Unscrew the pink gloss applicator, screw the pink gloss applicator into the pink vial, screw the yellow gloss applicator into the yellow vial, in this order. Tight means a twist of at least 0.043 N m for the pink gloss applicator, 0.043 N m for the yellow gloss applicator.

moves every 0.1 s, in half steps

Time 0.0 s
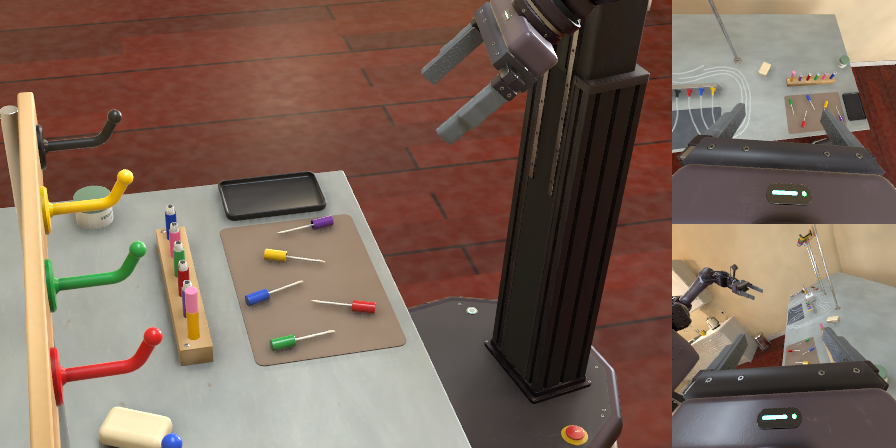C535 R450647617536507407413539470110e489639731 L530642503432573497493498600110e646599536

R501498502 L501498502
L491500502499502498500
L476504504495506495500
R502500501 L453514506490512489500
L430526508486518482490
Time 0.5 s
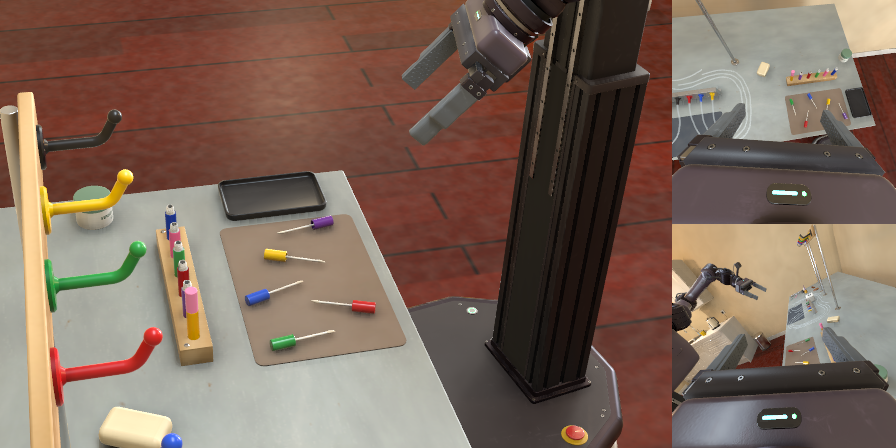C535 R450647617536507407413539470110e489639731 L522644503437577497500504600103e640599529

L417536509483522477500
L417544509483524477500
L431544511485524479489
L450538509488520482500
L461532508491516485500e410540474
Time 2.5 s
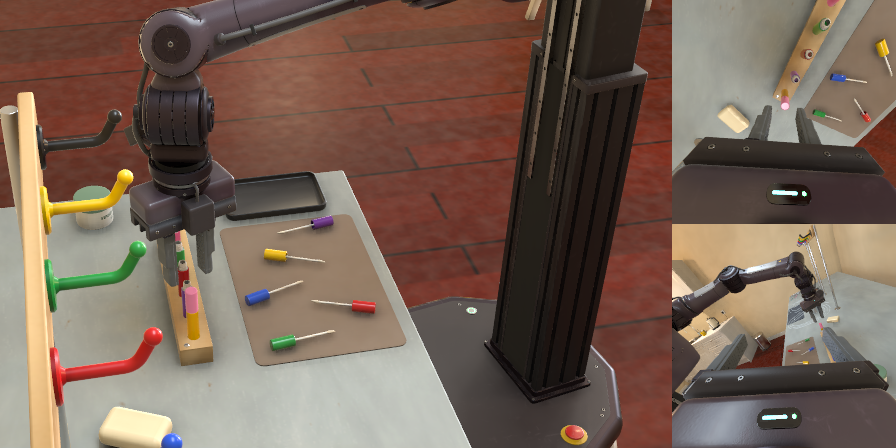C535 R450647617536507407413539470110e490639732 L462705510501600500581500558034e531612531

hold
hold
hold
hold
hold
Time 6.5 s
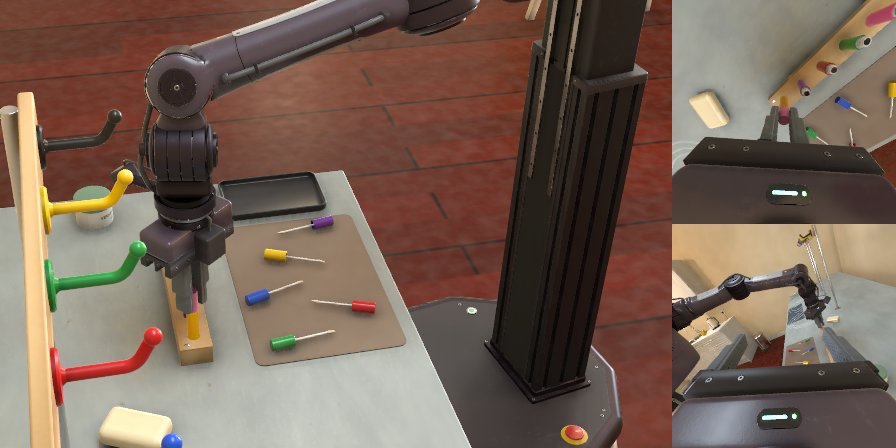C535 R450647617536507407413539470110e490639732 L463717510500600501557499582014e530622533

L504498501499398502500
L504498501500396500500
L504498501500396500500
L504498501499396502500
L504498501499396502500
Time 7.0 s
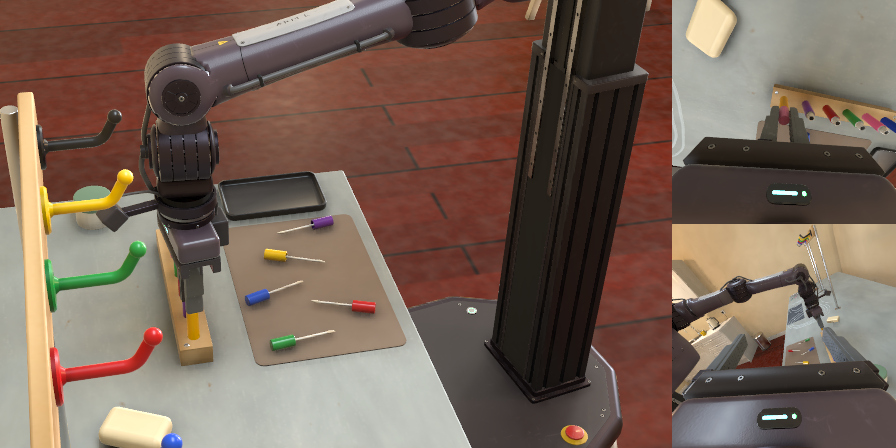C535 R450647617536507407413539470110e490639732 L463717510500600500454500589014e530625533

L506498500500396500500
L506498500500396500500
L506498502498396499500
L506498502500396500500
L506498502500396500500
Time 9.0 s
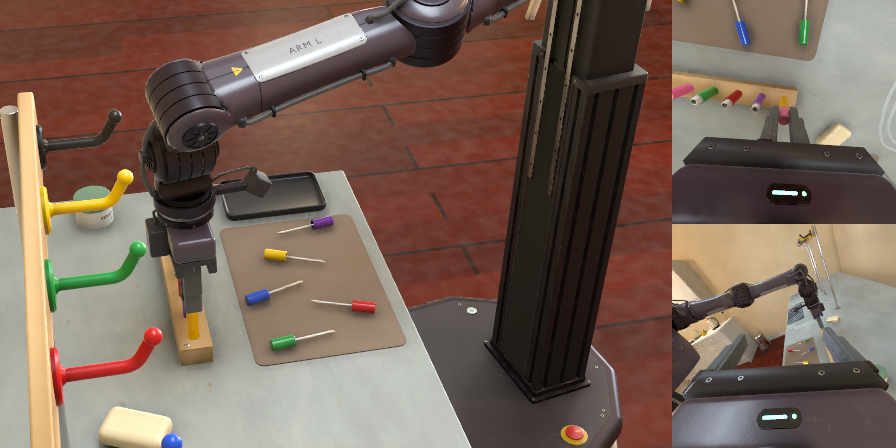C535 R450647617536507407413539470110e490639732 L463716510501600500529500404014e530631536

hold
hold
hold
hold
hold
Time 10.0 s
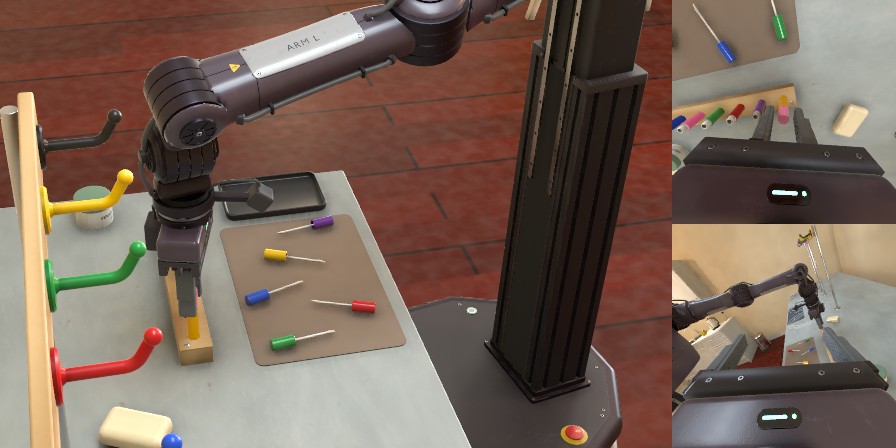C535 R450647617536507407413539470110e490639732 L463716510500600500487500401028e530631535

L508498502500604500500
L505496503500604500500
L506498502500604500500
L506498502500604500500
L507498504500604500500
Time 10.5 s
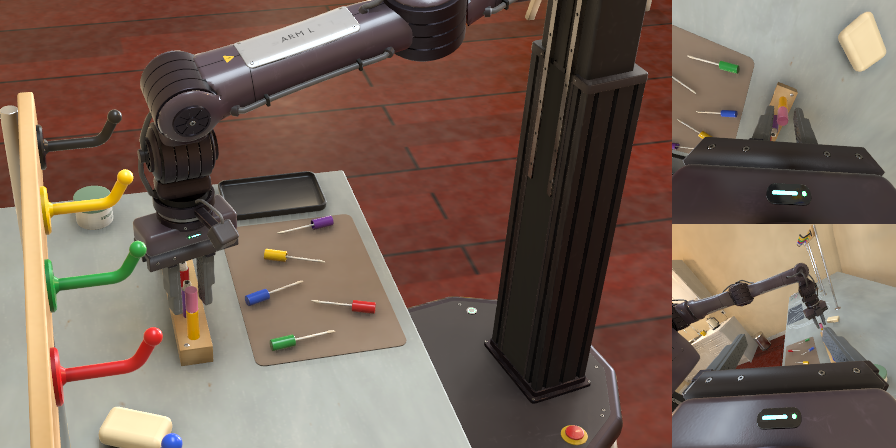C535 R450647617536507407413539470110e490639732 L463716510501600500410500457028e529629536

L508498502500604500500
L508498502500604500500
L506496502499604502500
L506496502499604502500
L508498502500604500500
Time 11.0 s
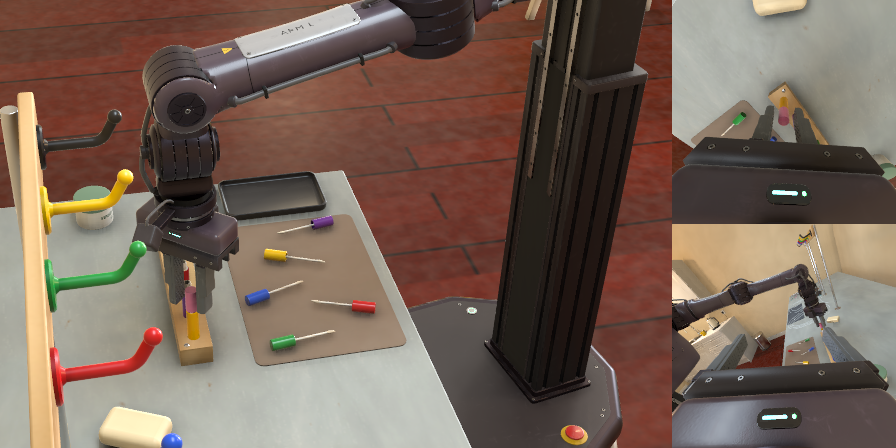C535 R450647617536507407413539470110e490639732 L463716510499600499415500553028e531628533

L506498502500604500500
L503498503500604500500
L506498502500604500500e490484508
L505498503500604500500
L506496502500604500500
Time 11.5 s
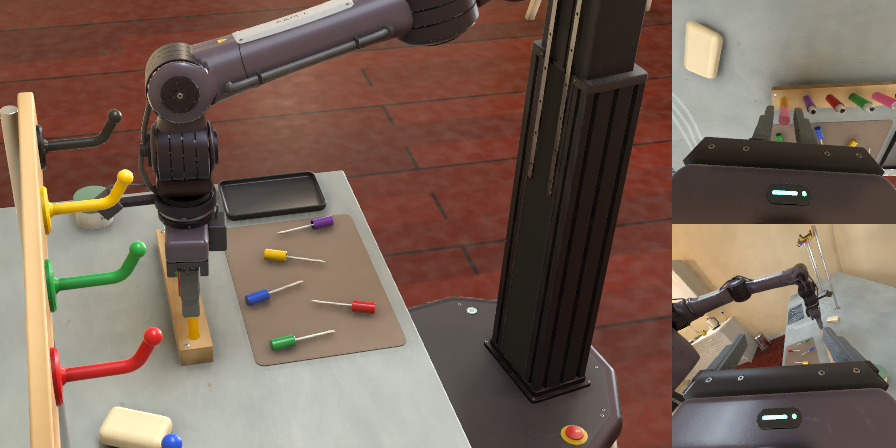C535 R450647617536507407413539470110e490639732 L463716510500600500499500600028e530624533

L506498502500604500500
L506498502500604500500
L506498502500590500500
L506498502502570501500
L506498502502544501500
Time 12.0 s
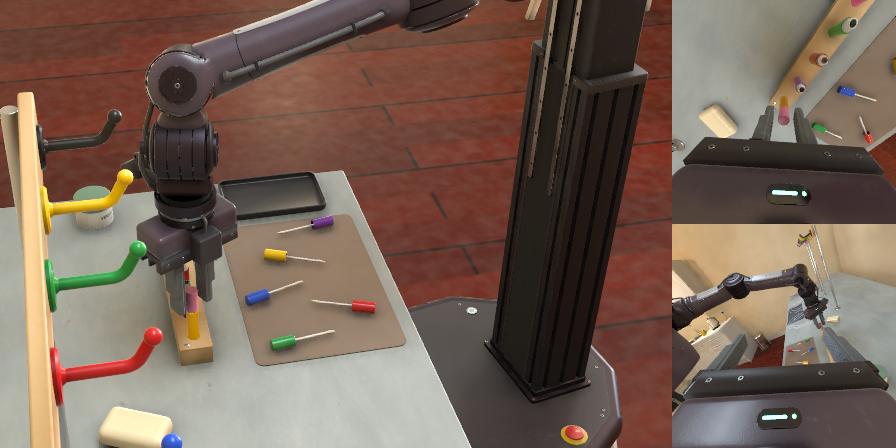C535 R450647617536507407413539470110e490639732 L463716510500600501576500565028e530620532

L504498501500518500500
hold
L506500502
L506500500500498500472
hold
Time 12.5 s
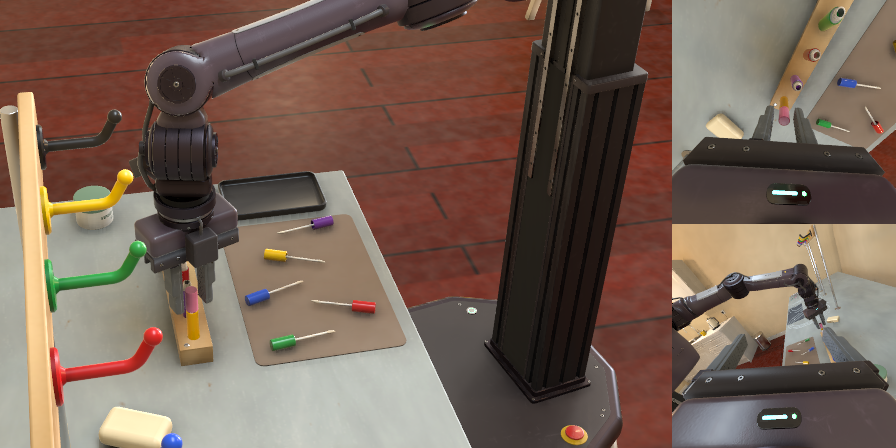C535 R450647617536507407413539470110e490639732 L463716510500600501581500558028e530620533

L506498502
hold
hold
hold
hold
hold
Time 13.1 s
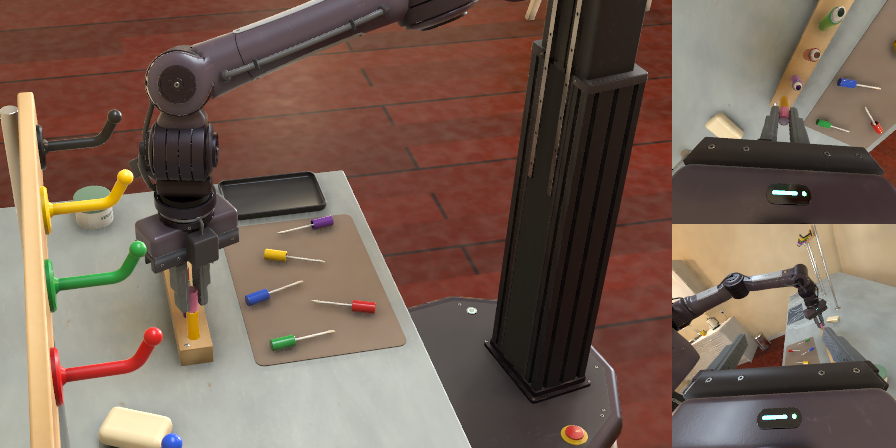C535 R450647617536507407413539470110e490639732 L463716510500600501581500559014e530620533

L506498502500490500500
L506498502500468500500
L506498502500440500500
L506498502500416500500
L506498502500402500500
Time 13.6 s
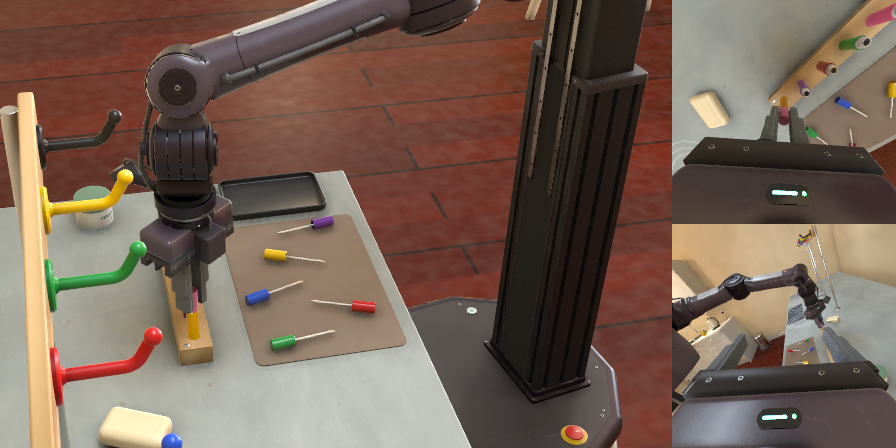C535 R450647617536507407413539470110e490639732 L463716510500600500549500587014e530622533

L506498502500396500500
L506498502500396500500
L506498502499396502500
L506498502499396502500
L506498502500396500500
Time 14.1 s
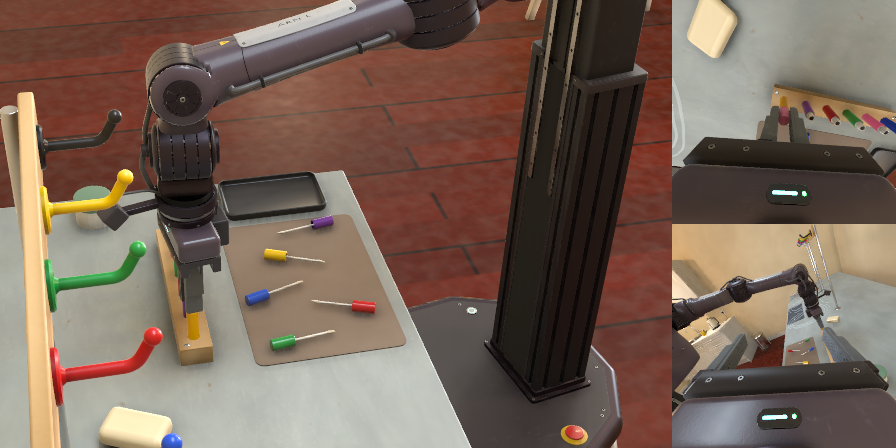C535 R450647617536507407413539470110e490639732 L463716510499600500454500589014e531625533

L506498502500396500500
L506498502499396502500
L506498502500396500500
L506498502500396500500
L506498502500396500500
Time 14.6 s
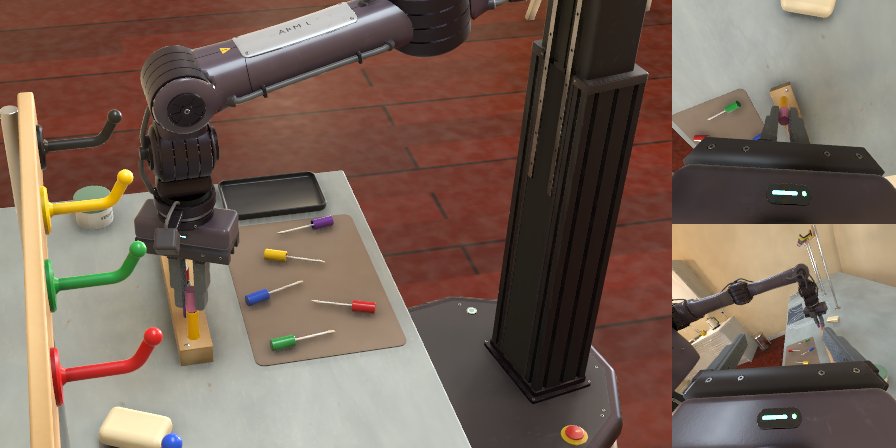C535 R450647617536507407413539470110e490639732 L463716510500600499400500509014e530628535

L506498502499396502500
L506498502498396499500
L506498502500396500500
L506498502500396500500
L506498502500396500500
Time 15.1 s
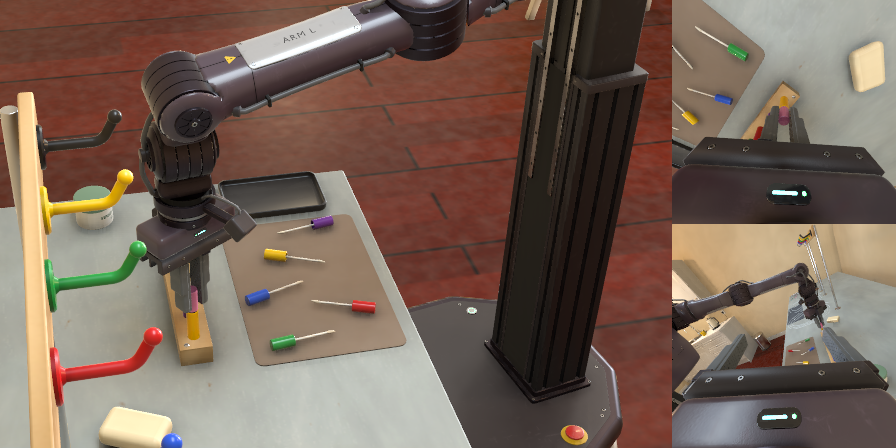C535 R450647617536507407413539470110e490639732 L463716510501600500438500421014e529630536

L506498502498396499500
L506498502499396502500
L506498502499408502500
L506498502500430500500
L506498502500456500500
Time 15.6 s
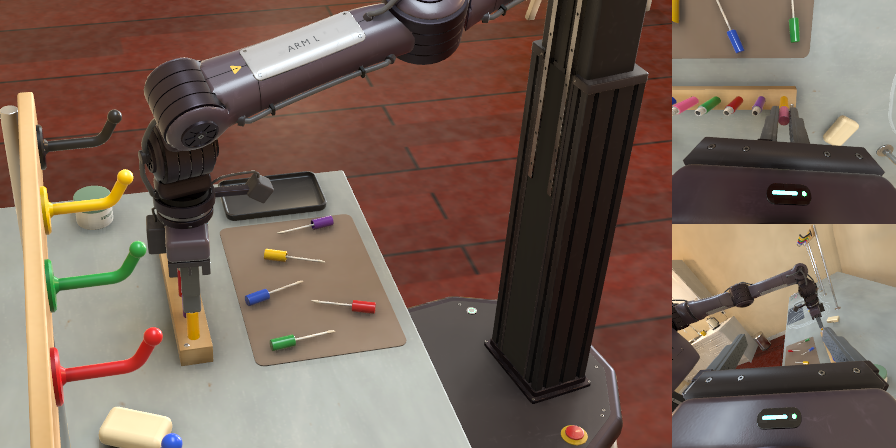C535 R450647617536507407413539470110e490639732 L463716510501600500521500402014e529630537

L506498502499482502500
hold
L506498502500500500500
hold
hold
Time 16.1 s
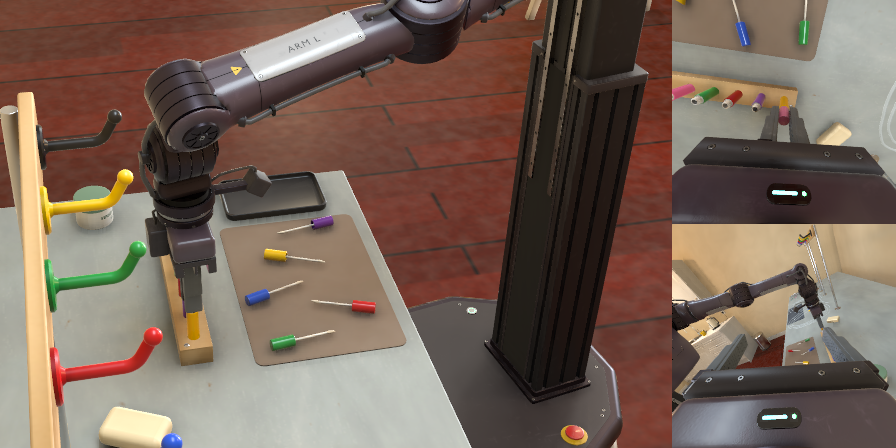C535 R450647617536507407413539470110e490639732 L463716510501600501529500404014e529631537

hold
L506498502499500502514
hold
hold
hold
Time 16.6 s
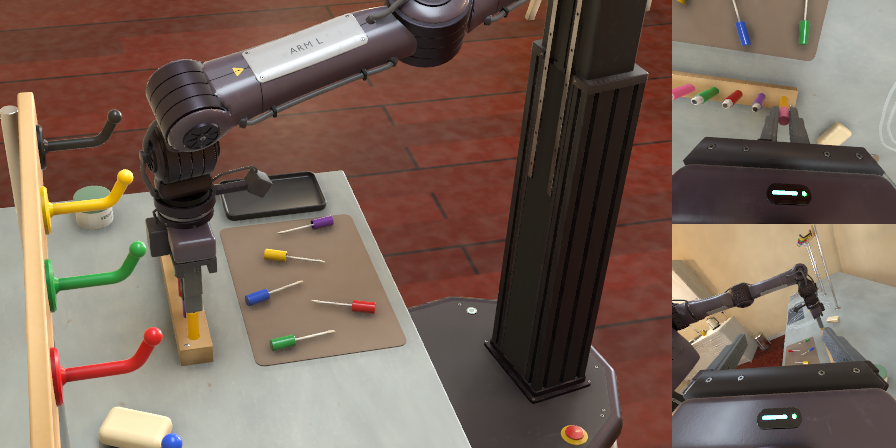C535 R450647617536507407413539470110e490639732 L463716510500600501529500404014e530631536

hold
L506498502
L506498502500512500500
L506498502500532500500
L507496504500558500500
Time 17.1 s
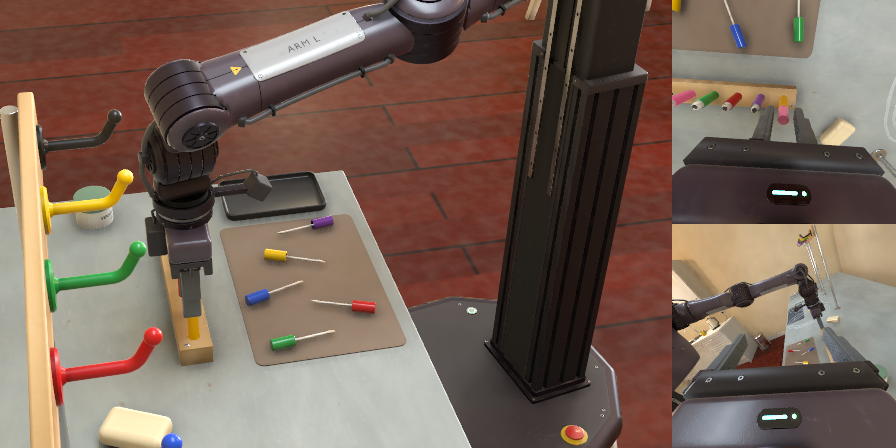C535 R450647617536507407413539470110e490639732 L462716510501600500518500402028e529630537

L508496502500584500500
L508498502500598500500
L507498504499604502500
L508496502499604502500
L508498502500604500500
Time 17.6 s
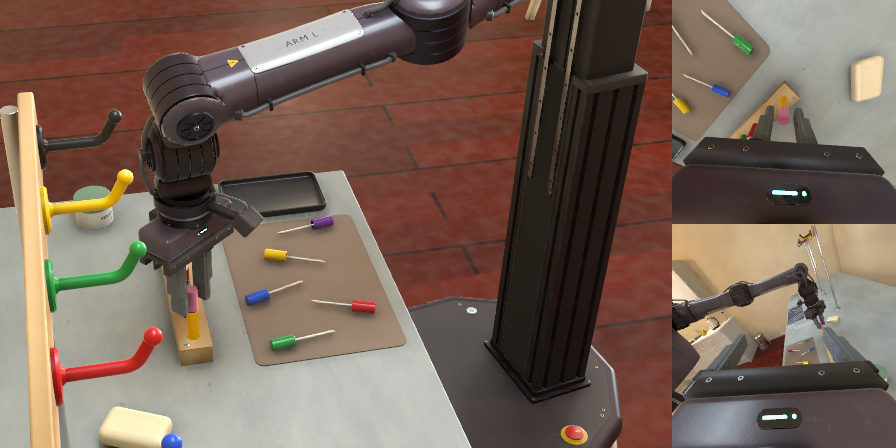C535 R450647617536507407413539470110e490639732 L463716510500600500434500425028e530630535

L506498502500604500500
L505498503500604500500
L506498502500602500500
L505496503500604500500
L508496502499604502500
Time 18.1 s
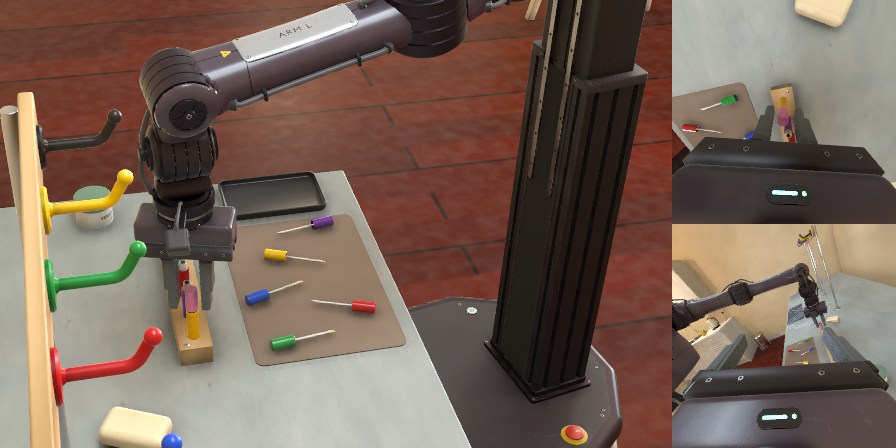C535 R450647617536507407413539470110e490639732 L462716510500600500401500515028e529628535

L508498502499602502500
L508498502500602500500
L505498503500604500500e488484505
L503498503500604500500
L506496502500604500500
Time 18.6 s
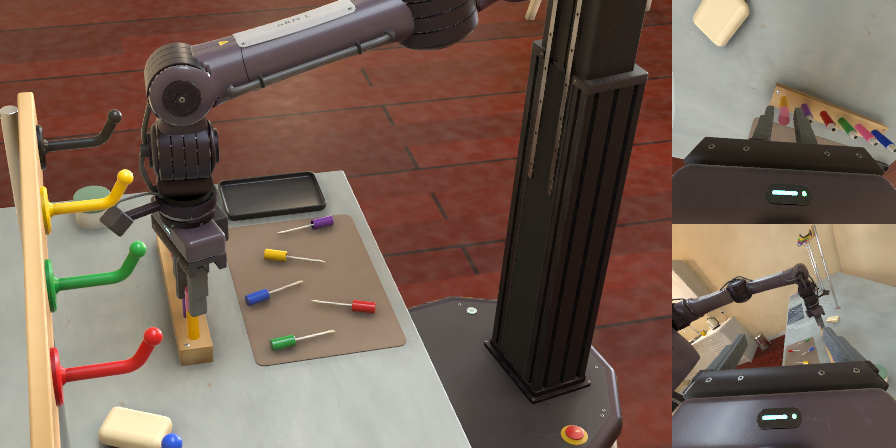C535 R450647617536507407413539470110e490639732 L463716510500600500450500586028e530625533

L506498502500604500500
L508498500500604500500
L505498503502602501500
L506498502500602500500
L504498501500592500500
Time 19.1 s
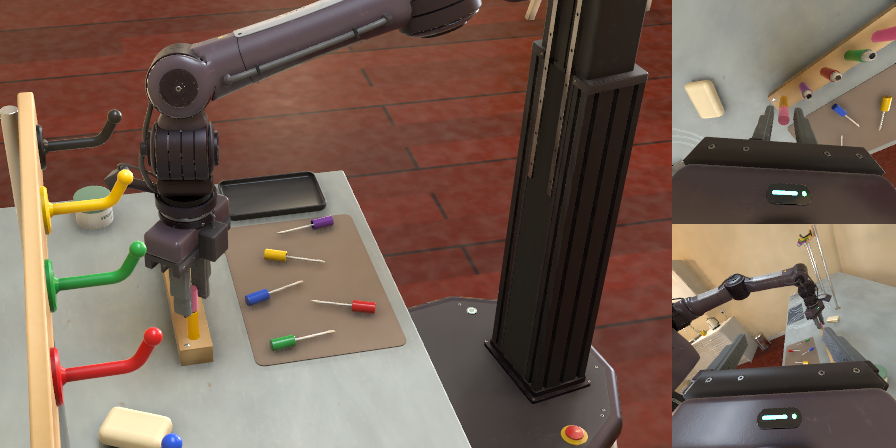C535 R450647617536507407413539470110e490639732 L463716510500600500553500585028e530621532

L506498502500570500500
L504498501500544500472
hold
hold
hold
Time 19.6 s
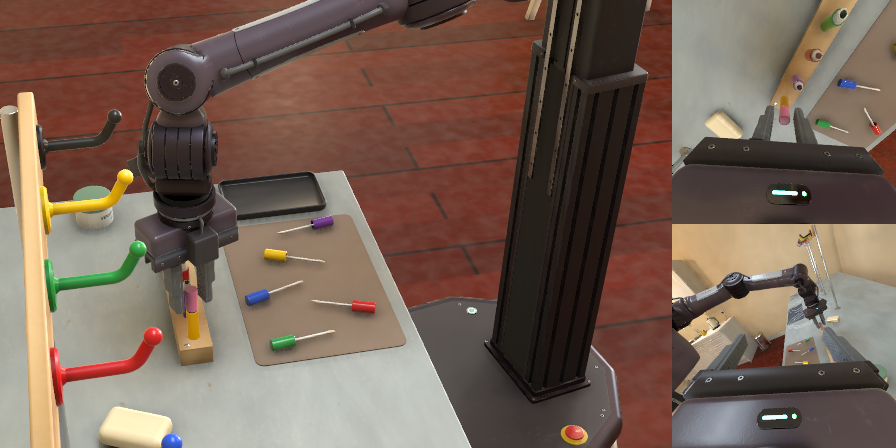C535 R450647617536507407413539470110e490639732 L463716510500600500580500560028e530619533

hold
hold
hold
hold
L506498502500490500500
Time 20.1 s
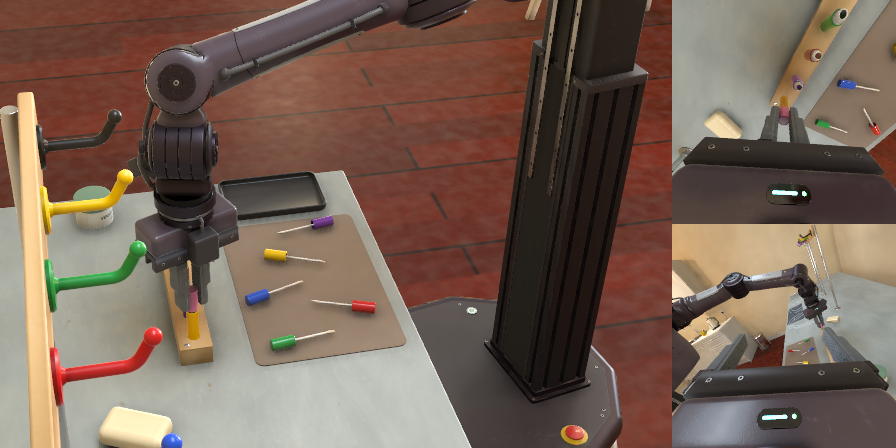C535 R450647617536507407413539470110e490639732 L463716510500600500579500561014e530619533

L506498502499468502500
L504498501499442502500
L504498501502416501500
L504498501500402500500
L504498501499398502500
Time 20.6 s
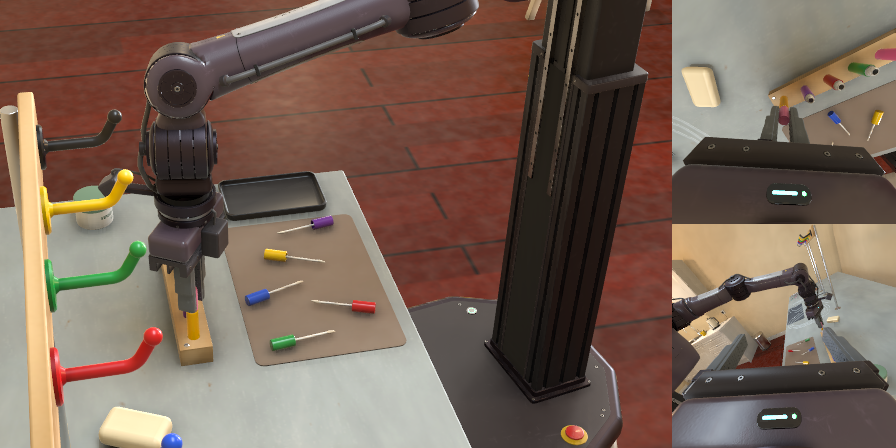C535 R450647617536507407413539470110e490639732 L463716510500600500530500595014e530622533

L504498501499396502500
L504498501500396500500
L504498501500396500500
L504498501499396502500
L504498501498396501500
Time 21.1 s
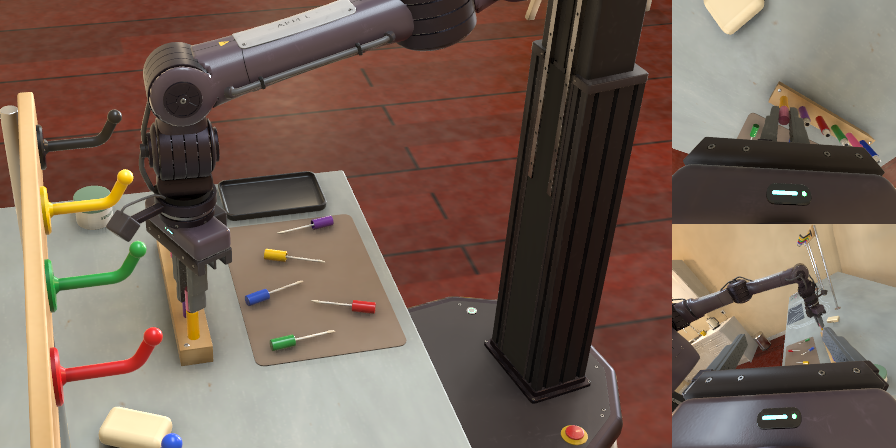C535 R450647617536507407413539470110e490639732 L463716510500600500429500570014e530626533

L506498500500398500500
L506498500500398500500
L506498502498396499500
L506498502498396499500
L506498502499396502500
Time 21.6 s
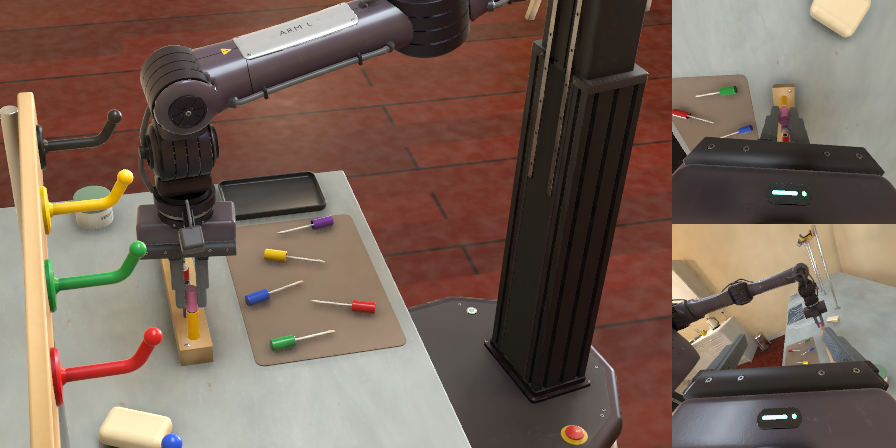C535 R450647617536507407413539470110e490639732 L463716510500600500402500479014e529628535

L506498500499396502500
L506498500500396500500
L506498502498396499500
L506498502498398499500
L506498502500396500500
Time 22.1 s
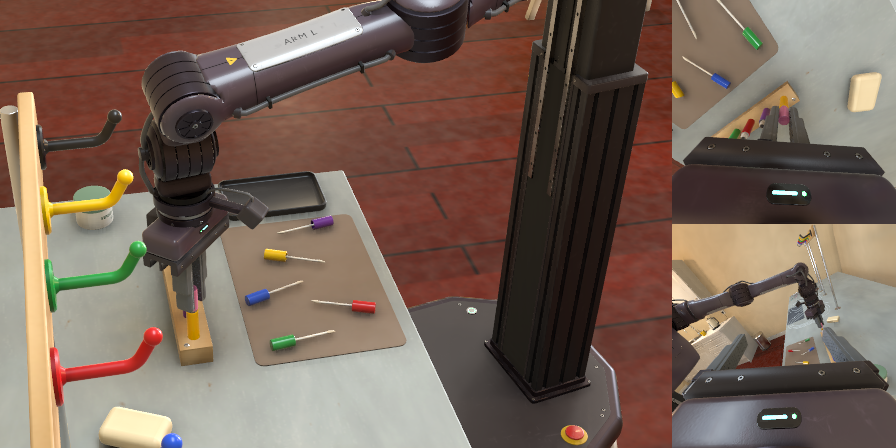C535 R450647617536507407413539470110e490639732 L463716510501600500464500407014e529630536

L506496502500396500500
L506494502499408502500
L506494502499430502500
L506494502500458500500
L506496502500482500500
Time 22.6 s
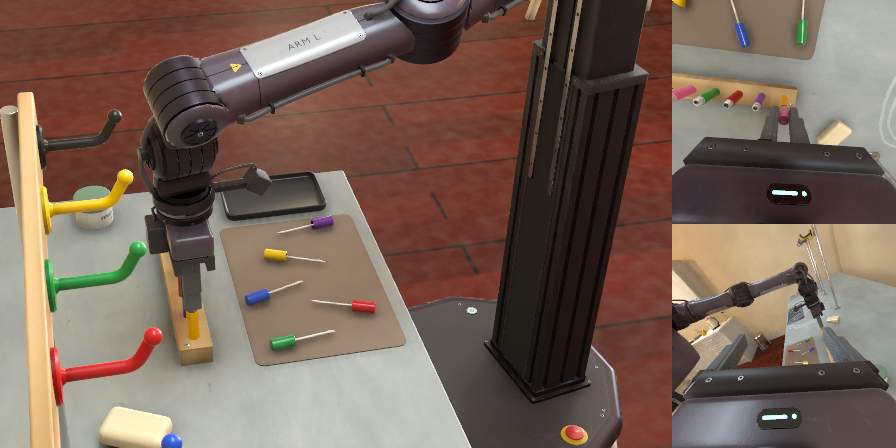C535 R450647617536507407413539470110e490639732 L463715510501600500528500404014e529630536

L506496502
hold
hold
L506482502
L504468501
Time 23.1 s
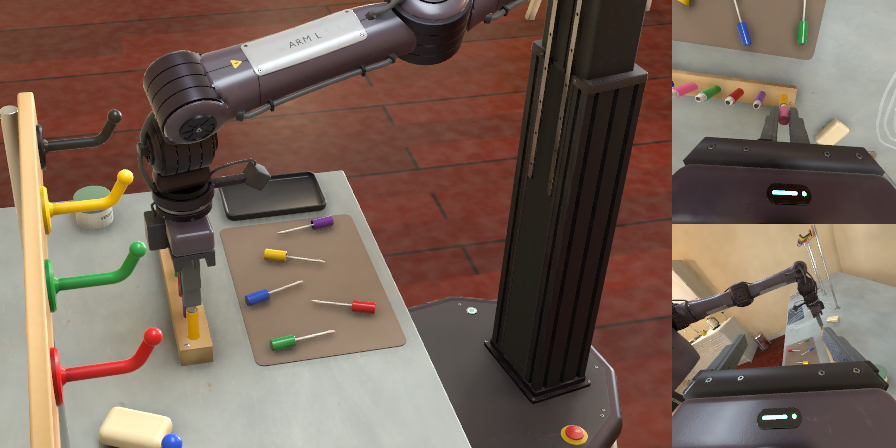C535 R450647617536507407413539470110e490639732 L463714510501600500529500404014e530630535

L502462501499500502500e500472494
L508468502e499466487
L510470503500500500500e500470492
L510472503e497476497
L505470503e493474502
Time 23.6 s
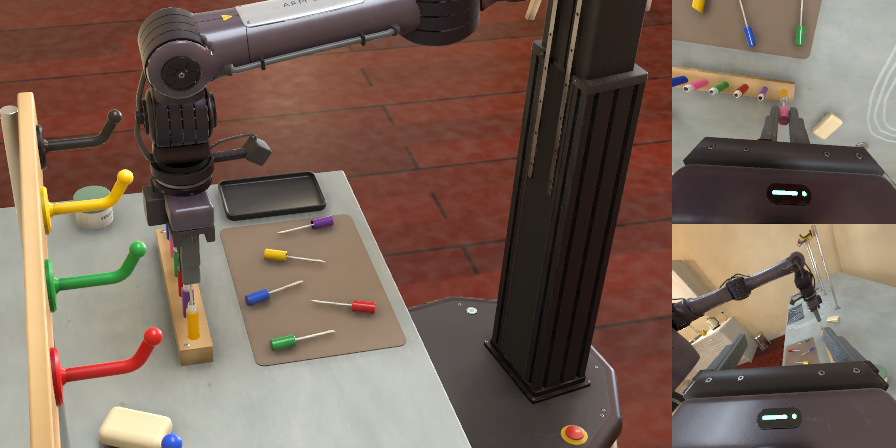C535 R450647617536507407413539470110e490639732 L463705510500600500529500404014e532623531

L502456517500508500500e499464498
L497442536500516500500e497450497
L489450565502524501500e488452505
L484468585502528501500e483458518
Re496502493 L480484598500528500500e473466532
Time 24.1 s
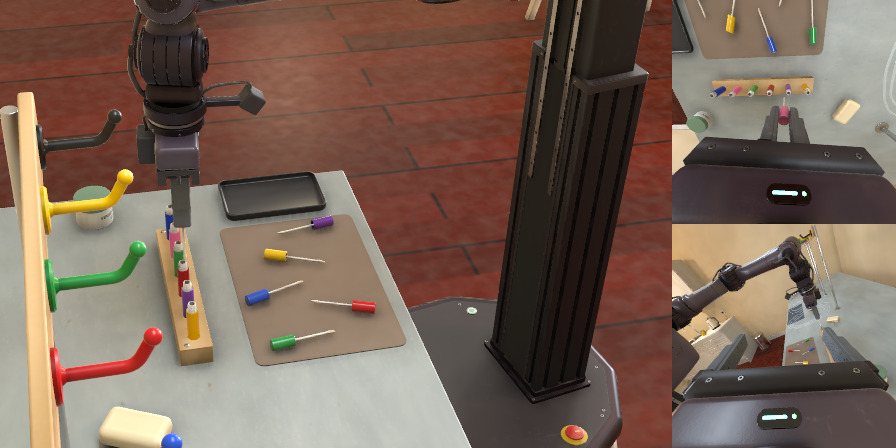C535 R450647617536507407413539470110e490638732 L459694525500600500510500401014e532610530

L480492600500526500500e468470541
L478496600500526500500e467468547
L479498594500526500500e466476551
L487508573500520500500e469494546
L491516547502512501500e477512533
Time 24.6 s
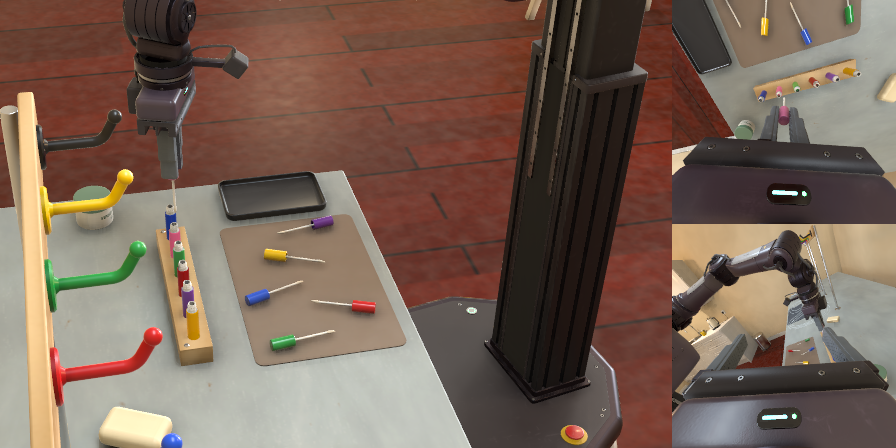C535 R450647617536507407413539470110e490639731 L453694549501600499488499401014e524603540

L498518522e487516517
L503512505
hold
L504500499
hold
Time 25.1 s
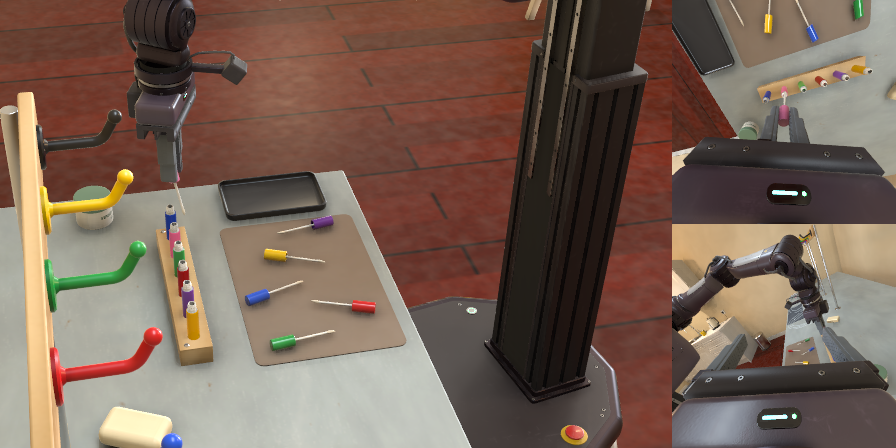C535 R450647617536507407413539470110e490639731 L453697551501600500487500401014e523605541

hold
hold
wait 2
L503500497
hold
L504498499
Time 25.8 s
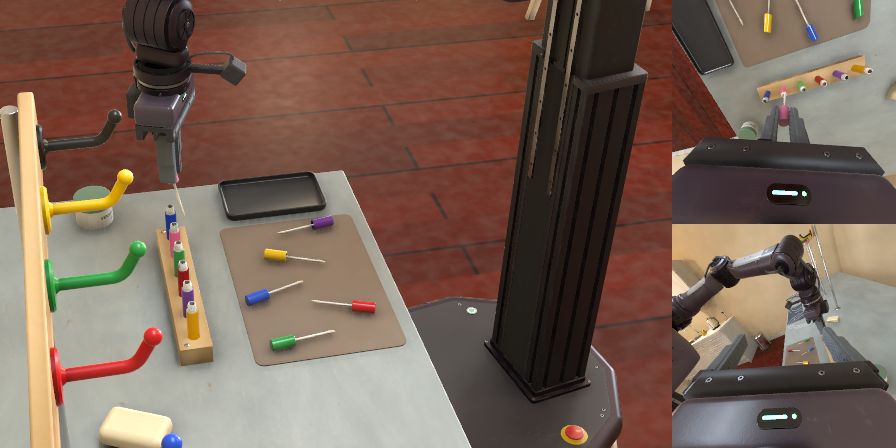C535 R450647617536507407413539470110e490639731 L453697551501600500487500401014e523605542

hold
hold
L504500499500500506500
L502502499501500513500
L502504499503500519500
L502504501503500526500
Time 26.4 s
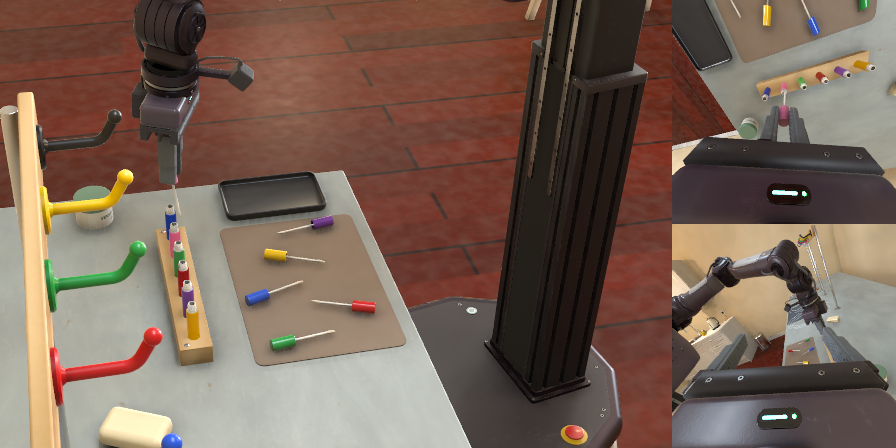C535 R450647617536507407413539470110e490639731 L452698551492600501487500401014e528605535

L502502501504500524500
L502500501504500518500
hold
hold
hold
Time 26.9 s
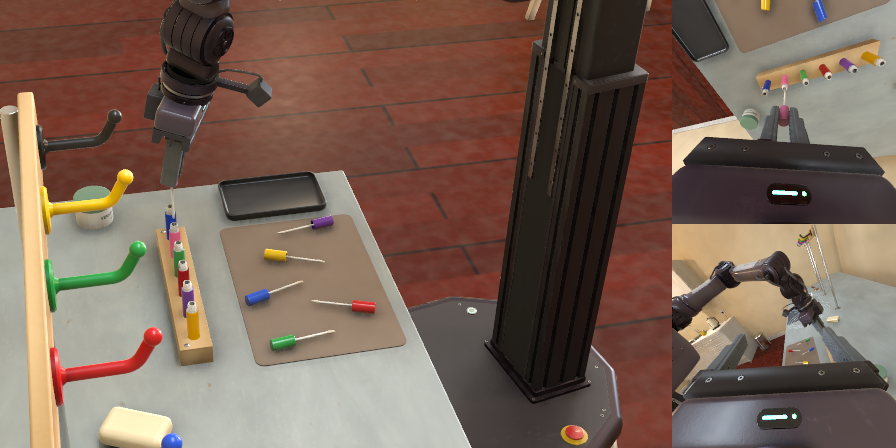C535 R450647617536507407413539470110e490639731 L452698551479598503487500401014e534606528

hold
L504500499
L504502499
L504508499
L502514499
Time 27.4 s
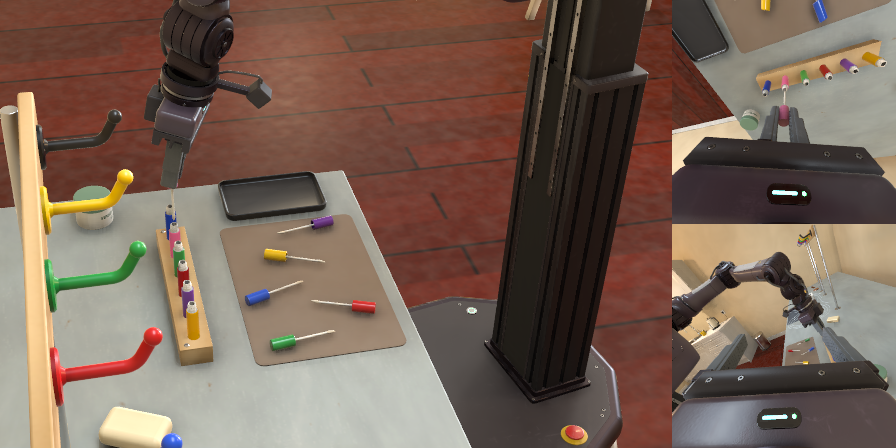C535 R450647617536507407413539470110e490639731 L452699551480598503487500401014e534607528

L502514501
L502510499
L504504499
hold
hold
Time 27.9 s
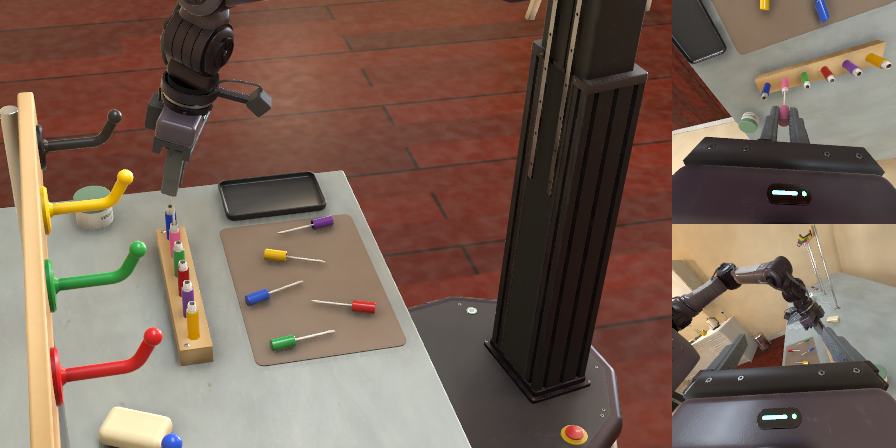C535 R450647617536507407413539470110e490639731 L452702551479598503487500401014e534608528

hold
L502508499
L502522499
L502536499
L502544499
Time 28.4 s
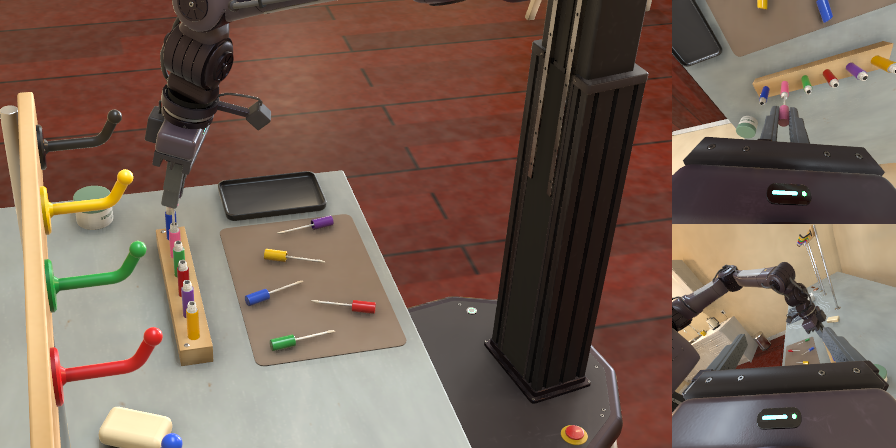C535 R450647617536507407413539470110e490639731 L452708551480598503487500401014e533611528

L504542499
L504534501
L502524499
L502516499e491506510
L504510499
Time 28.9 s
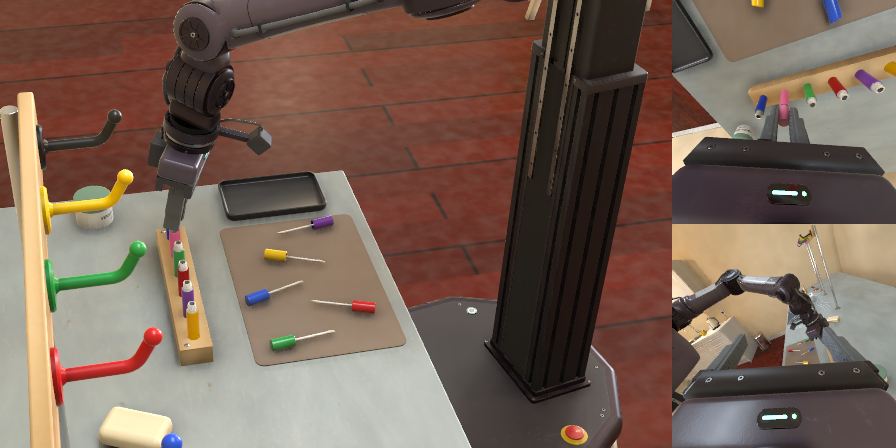C535 R450647617536507407413539470110e490639731 L452716551479598503487500401014e532615530

L504506499
hold
hold
hold
Le499516502
Le502534499
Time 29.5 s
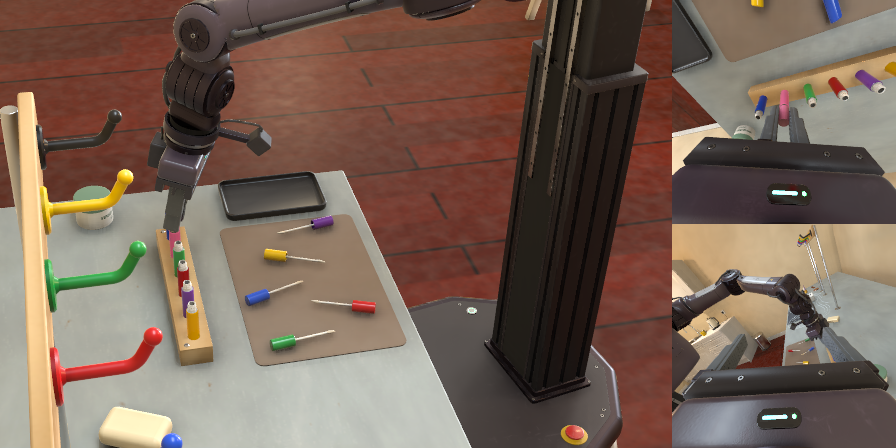C535 R450647617536507407413539470110e490639731 L452716551479598503487500401014e532616530

Le509546496
Le509550498
Le508552502
Le507554506
Le506552508
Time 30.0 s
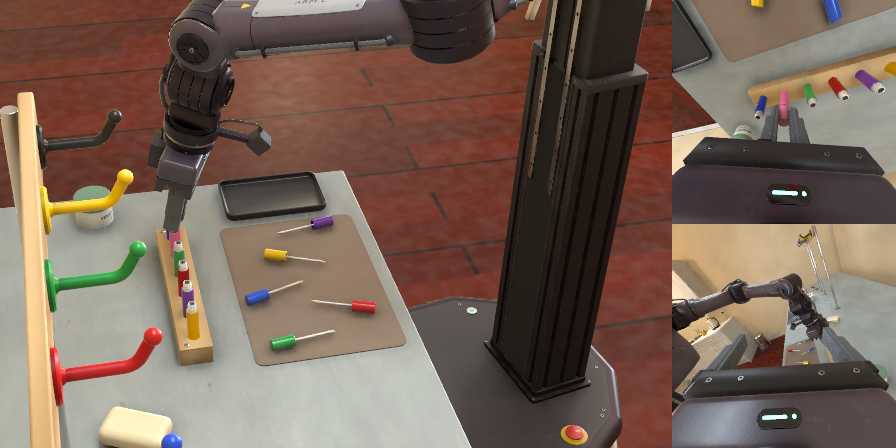C535 R450647617536507407413539470110e490639731 L452716551480598503487500401014e535628528

Le505550512
Le507550514
Le507562520
Le505552520
Le505558526
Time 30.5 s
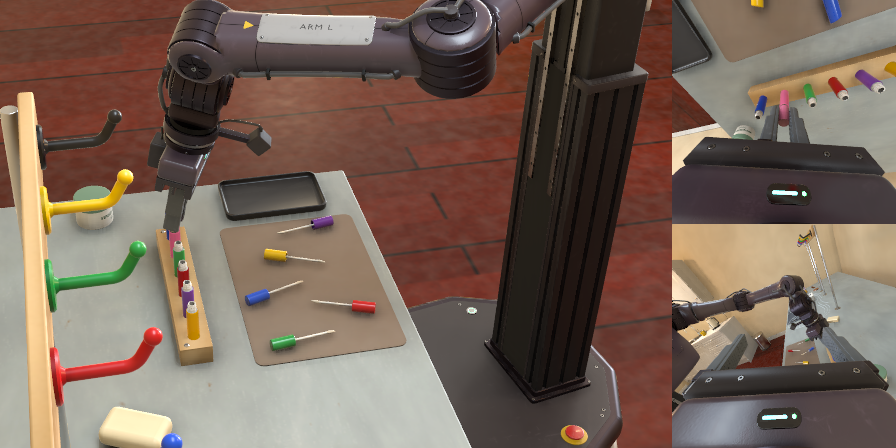C535 R450647617536507407413539470110e490639731 L452716551480598503487500401014e538640531

Le505550526
Le501542527
Le501540529
Le500538531
Le499538535
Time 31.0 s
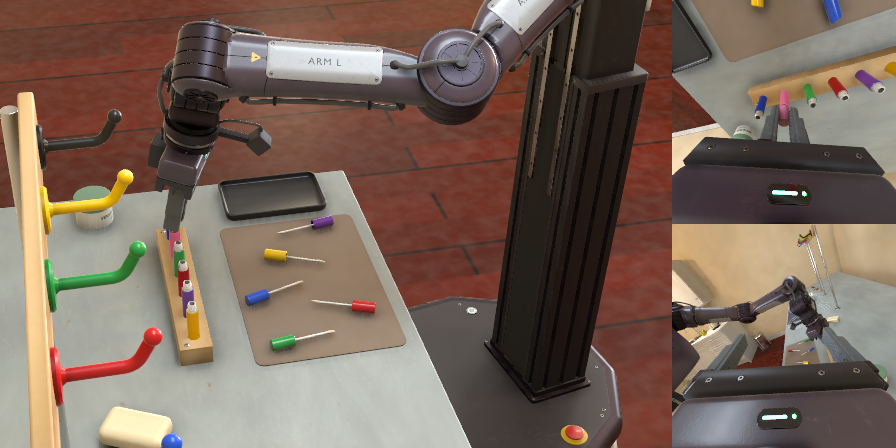C535 R450647617536507407413539470110e490639731 L452716551479598503487500401014e540652537

Le498536537
Le498532537
Le498530537
Le498528539
Le497526541
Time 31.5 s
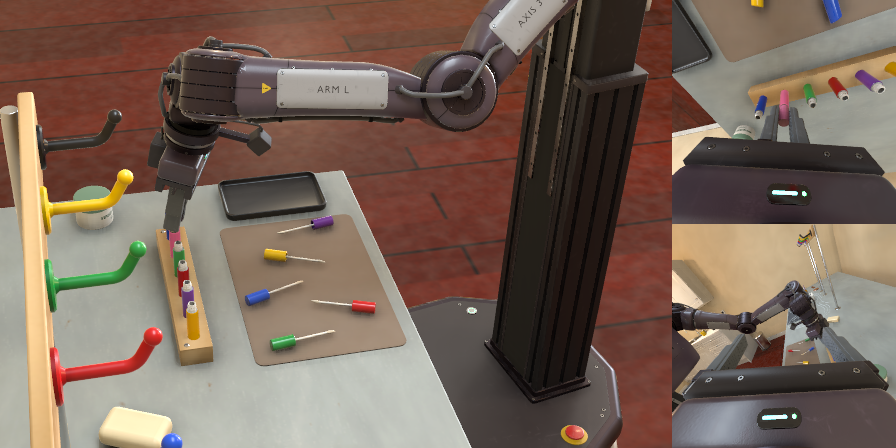C535 R450647617536507407413539470110e490639731 L452716551479598503487500401014e540661547

Le499524541
Le501524544
Le501522542
Le504522540
L504502499500510500500e501516533
